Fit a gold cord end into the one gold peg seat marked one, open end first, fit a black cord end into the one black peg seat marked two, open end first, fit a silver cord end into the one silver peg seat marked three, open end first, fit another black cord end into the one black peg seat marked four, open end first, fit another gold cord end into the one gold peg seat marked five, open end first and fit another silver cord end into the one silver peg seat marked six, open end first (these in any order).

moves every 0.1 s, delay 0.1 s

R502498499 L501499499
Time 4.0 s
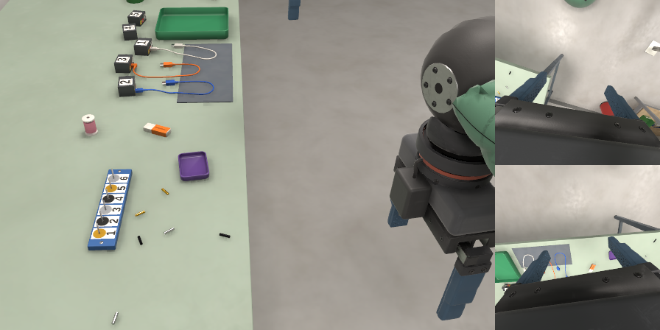C539 R521604507500600500517500401110e633542568 L545602335500600500517500401110e603567224

hold
R502498500
R502499501500501500500
R502499502
R503499504499502501500
R503499505499503501500e499500500
R504500506498503500500e499499499
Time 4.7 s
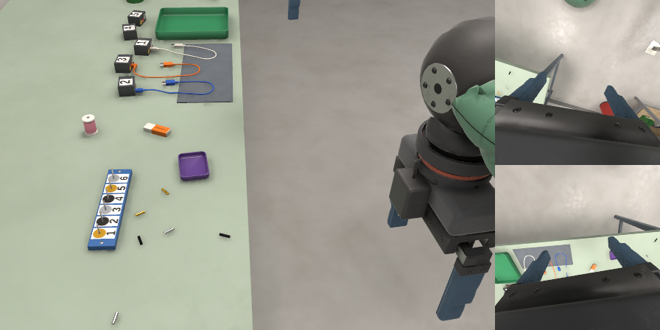C539 R522604508500600499515499401110e634543569 L545602334500600500517500401110e603567224

R504500506498503500500
R504502506498504500500
R504502507498505500500e499503501
R504502508498505500500e500502501
R504502509498505501500e502504502
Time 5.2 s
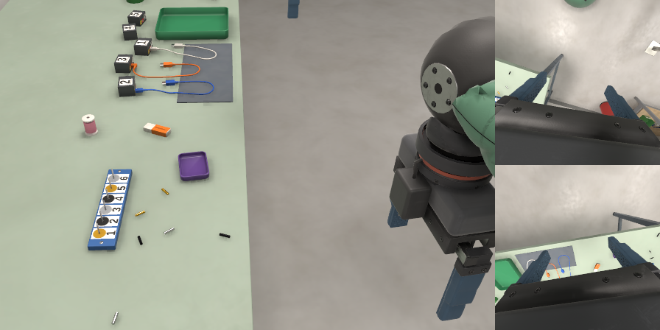C539 R523606512499600496509496400110e637547571 L545602334500600500517500401110e604567224

R504503509497505501500e502507503
R505504509497505500500
R505505508496506500500
R504506508496506500500
R504507508496506500500
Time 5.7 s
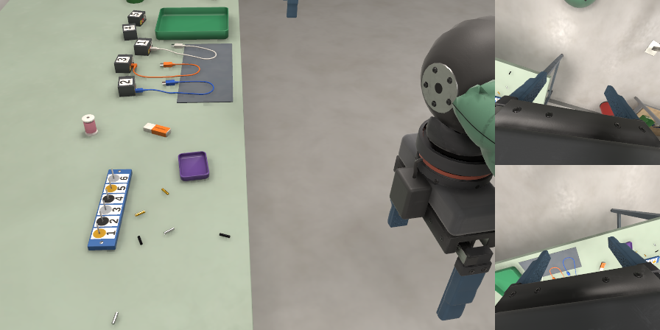C539 R524608516498599490499490400110e641553574 L545602334500600500517500401110e604567224

R504508507496507499500
R504509505496507499500
R504509504495507499500e500517504
R503510504495506500500e499523505
R502511503495506500500e497526505
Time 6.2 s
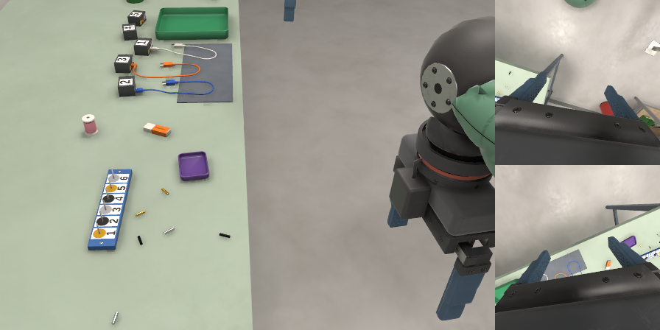C539 R525614520498598482487482402110e644560576 L545602334500600500517500401110e604567224

R501511501495506499500e496527505
R501512498495506499500e494532505
R500512496494506498500e491533504
R498511494494506498500e491535504
R497513492494506498500e488538503 L502499499
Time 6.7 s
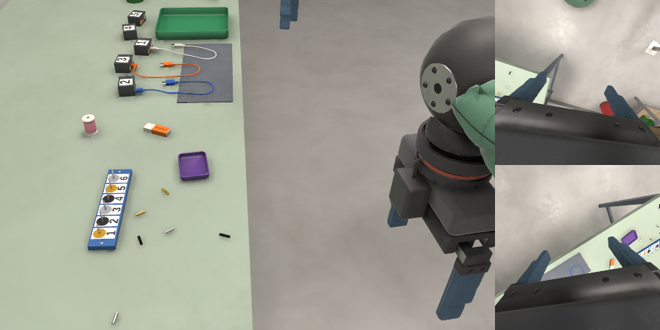C539 R524620520497596473476473407110e646569578 L545602335500600500517500401110e604567224

R497512490495505499500e487538502
R496512489495505498500e486536501
R495511487495504498500e483536500
R494511485495504498500
R492509482495504498500
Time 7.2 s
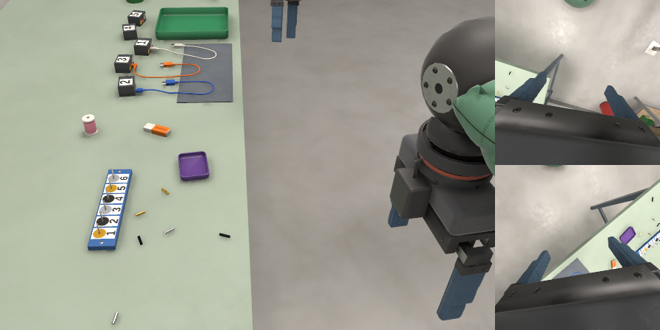C539 R522628516497593464466465413110e642582579 L545602335500600500517500401110e604567224

R492509481495504498500
R492508480495503498500
R492507478495503498500e477526494 Le496502503
R491505477496502497500e475524494
R489504473496502497500e471521492
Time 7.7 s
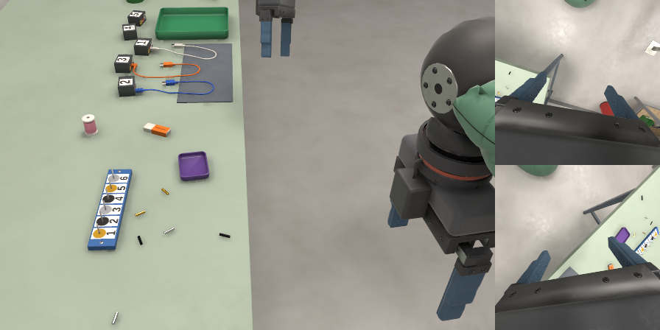C539 R517633506498590456460459418110e635592578 L545602334500600500517500401110e604567224

R489504471496502497500e471519491
R489503471497502498500e471516490 L501499499
R490501473498502498500e473515490
R491500474498501498500e474512490
R491499474498501498500e473510489
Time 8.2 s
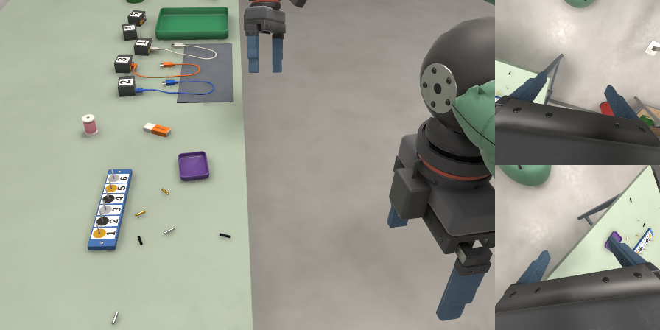C539 R511635493501587451455457422110e624599575 L545602334500600500517500401110e604567224

R491497474498501498500e474509489
R491497474499501498500e474506489
R492496474499501498500e475503489
R493494474500501498500e474501488
R494494476500500498500e475500488
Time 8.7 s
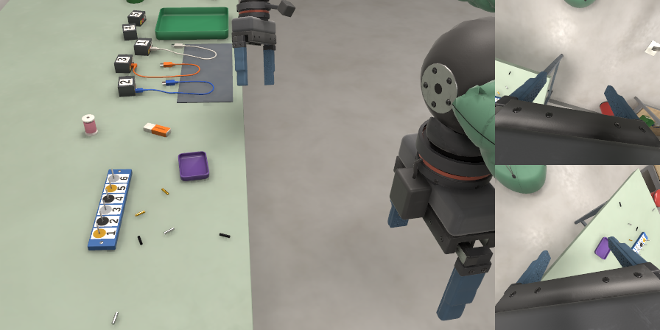C539 R505635480504586448452456424110e613601570 L545602334500600500517500401110e604567224

R494494477e476500488
R494494478500500499500e477500488
R494493479501501499500e476498487
R495493480501501499500e478496488
R496493481501500499500e479497488
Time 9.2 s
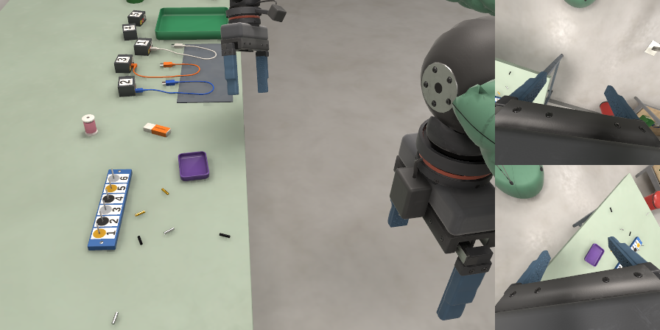C539 R501633468506586449450458424110e603599566 L545602335500600500517500401110e604567224

R496493483501500499500e481496489
R496493484e480495488
R497493485501501499500e482494489
R498493486e484495490
R498493488501500500500e486495491
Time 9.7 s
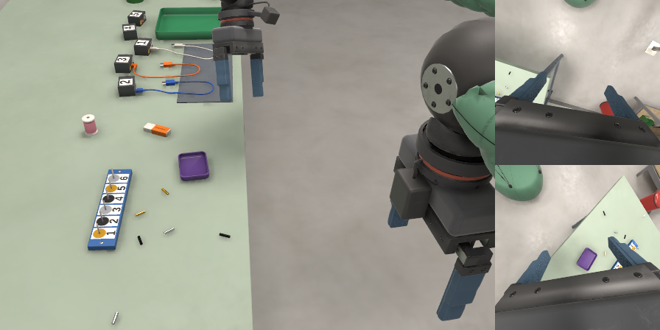C539 R499630460508586450449461424110e596596562 L545602334500600500517500401110e604567224

R498494489502500500500e486496491
R499494490e486496491
R499495491e487498491
R500495493e491498494
R500495495501500500500
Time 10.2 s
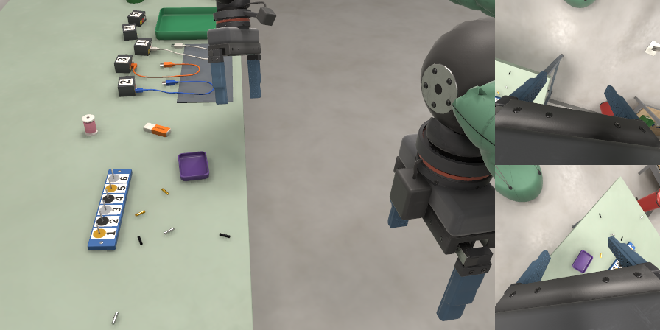C539 R497628454508587452448463423110e592593559 L545602334500600500517500401110e603567224

R501497496
R501497496
hold
R501498499
hold
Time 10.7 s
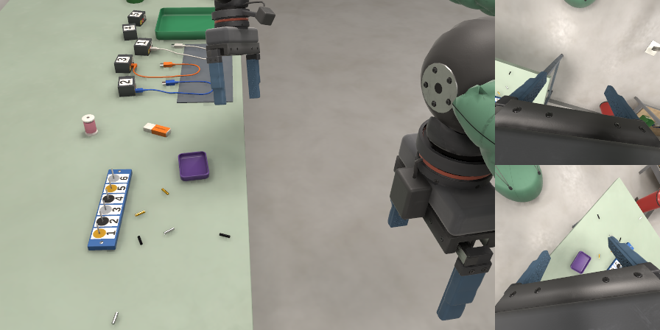C539 R497627453508588453448463423110e591592558 L545602334500600500517500401110e603567224

hold
R501498499
hold
hold
R502497498
R502496498
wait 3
R499500496499502498500
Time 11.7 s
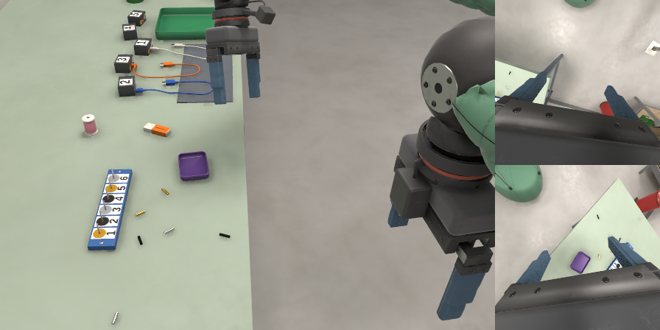C539 R497627453508588453448463423110e591592558 L545602334500600500517500401110e603567224

R496502492498504496460
R490506486498506494460
R484509479497507492460
R477514472496508490460e468508474
R473517467496509490460e464508469
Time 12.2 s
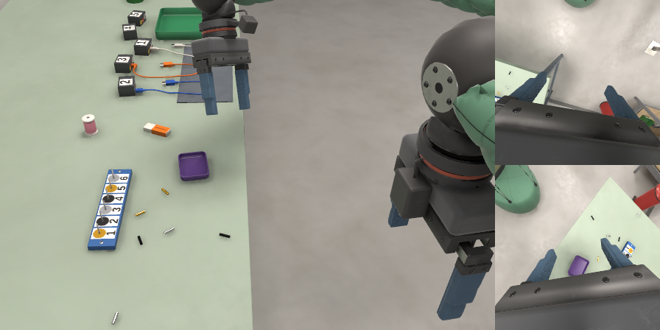C539 R491630446513585448438466429074e585594554 L545602334500600500517500401110e604567224

R471519464496509490460e462509465
R471519463496508490472e462513462
R469519462497508489500
R469518463497508489500
R470519462497508489500
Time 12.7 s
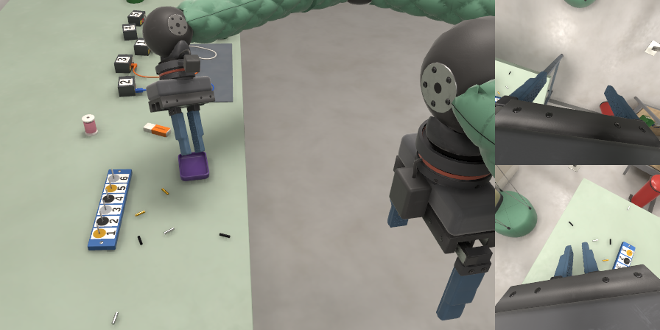C539 R475641428521578440422476442019e568598538 L545602334500600500517500401110e603566224

R470520463497508490500
R470522463497508490500e467516450
R471524465497507489500
R475525470498507489500
R480527475498507489500
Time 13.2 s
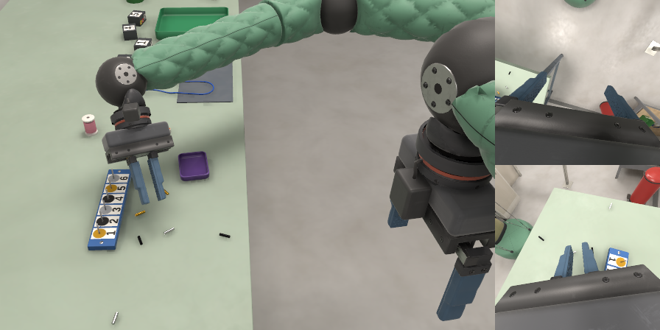C539 R459653409528569433412491454019e553606516 L545602334500600500517500401110e603567224

R487525484498506492500
R493521489499504494500
R498514496
R500507498
hold
